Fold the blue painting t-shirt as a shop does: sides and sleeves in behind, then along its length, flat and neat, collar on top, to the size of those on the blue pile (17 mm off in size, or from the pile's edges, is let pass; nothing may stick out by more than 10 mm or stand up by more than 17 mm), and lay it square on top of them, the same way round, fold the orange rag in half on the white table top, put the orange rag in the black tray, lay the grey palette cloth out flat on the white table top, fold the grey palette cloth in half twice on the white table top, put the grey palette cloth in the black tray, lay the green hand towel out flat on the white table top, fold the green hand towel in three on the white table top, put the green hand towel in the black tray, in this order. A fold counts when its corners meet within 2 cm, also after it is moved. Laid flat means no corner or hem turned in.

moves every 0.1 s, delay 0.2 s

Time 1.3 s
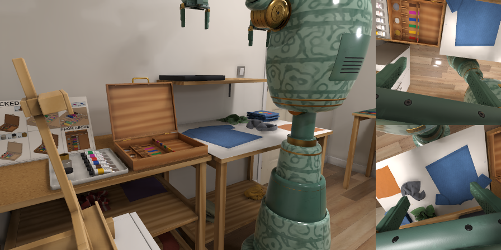C513 R596464566501600500411500455110e659400602 L510446530499600501590500544110e527389459

hold
R500501500 L500501500
R500505500e500506501 L500505500e503502501
R500511500e499513502 L500511500e506506502
R501517500e499519502 L501517500e506511502
R501521500e499521503 L501521500e503517501
R500525500e498524504 L500525500e499522501
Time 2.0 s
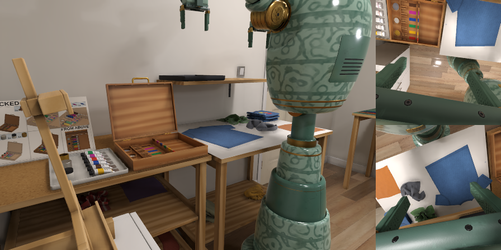C513 R596467566501600500411500455110e659403602 L510449530499600500590500544110e528390460

R500525500e498524504 L500524500e498523500
R500522500e498522503 L500521500e498522500
R500520500e498521503 L500520500e498522500
R500518500e498520502 L501519500e499521501
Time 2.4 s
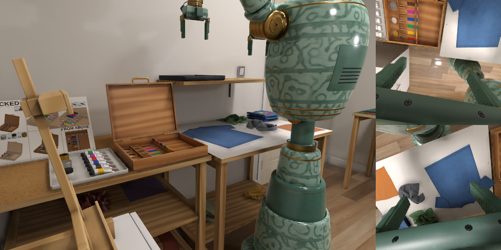C513 R596477567501600500411500455110e658413604 L510459530499600500590500544110e529398460

R501520500e499521503 L501520500e499522501
R501521500e498521503 L500521500e498523500
R500520500e498520503 L500520500e498522500
R500519499e498520503 L500519500e498522500
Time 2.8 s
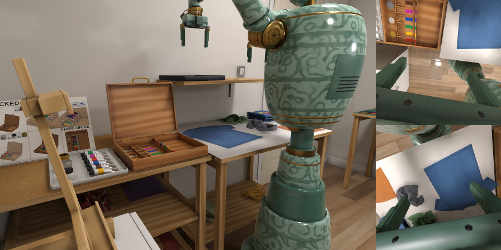C513 R596486567501600500411500455110e657422605 L510468530499600501590500544110e528408460

R500519499e498520503 L500518500e498522500
R500518500e498520503 L501518499e498523500
R500519500e498521504 L501519500e497524500
R500519500e498521504 L500520500e496525500
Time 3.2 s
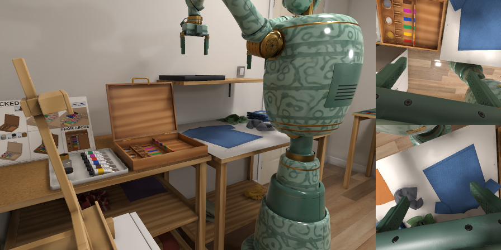C513 R596495567500600500411500455110e656430606 L510477530499600500590500544110e527417460

R501521500e497521504 L500521500e495527500
R501521500e498521504 L501520500e493529499
R500519500e497520504 L501519500e491531499
R500518499e497520504 L500519499e489534499
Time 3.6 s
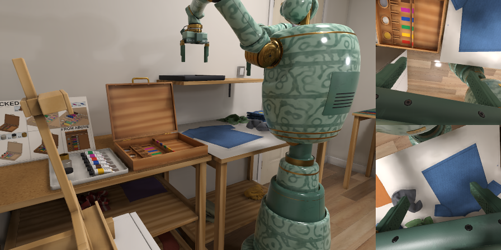C513 R596503567500600500411500455110e655439608 L510486530499600500590500544110e526428459

R501518499e497520504 L499519499e491532499
R501515499e498518504 L499516500e497524501
R501510500e499514502 L500511501e502514503
R501504499 L502504499e508501500
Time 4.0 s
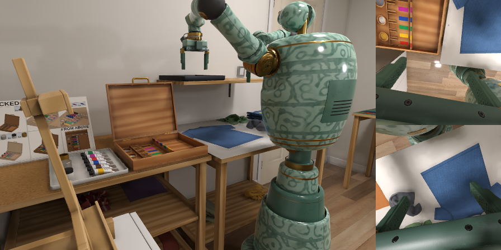C513 R596511567500600500411500455110e654448610 L510494530499600501590500544110e522442458

Le508495499
L502499498
hold
hold
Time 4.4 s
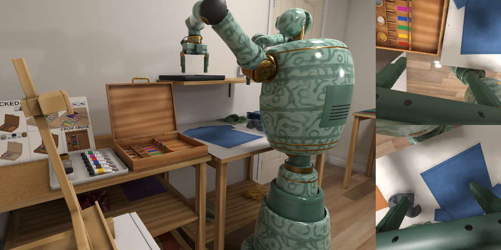C513 R596514566500600500411500455110e654451610 L510496530499600501590500544110e524445459

R513507512503503501460
R526512524507507502460
R531513529508509502460
R531513529508508502468
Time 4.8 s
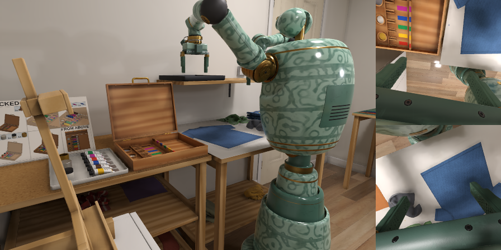C513 R598515568500600501410501456103e656452611 L510497530499600501590500544110e524444459

R531514528509508502500
R531513528509508502500
R531513529509509501500
R532513529508509501500
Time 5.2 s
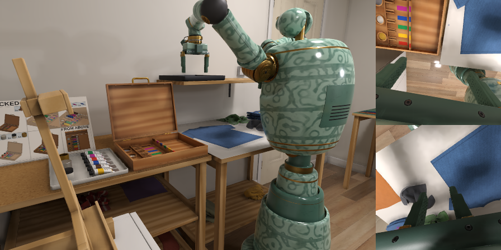C513 R611521581497599513405502468040e670452616 L510497530499600501590500544110e524444459

R531513528508508502500
R531512528509508502500
R528511526508508501500
R518507517505505500500
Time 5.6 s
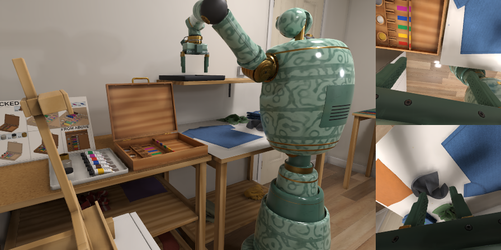C513 R624527593497597526402502480040e684453618 L510497530499600501590500544110e524444459

hold
R500500501
hold
hold
